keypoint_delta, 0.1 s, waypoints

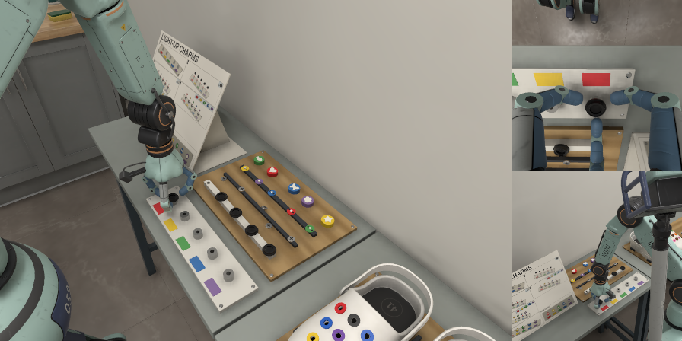R -222 628 670, 0 100 -1, -8 1 100, 44, tips 0 -30 132, 26 15 133, -27 15 133. Base. Camera 640, -1 63 78, 100 2 0

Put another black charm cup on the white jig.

R500485499500500498500500506t500500500i501500500m499500500 B500500500
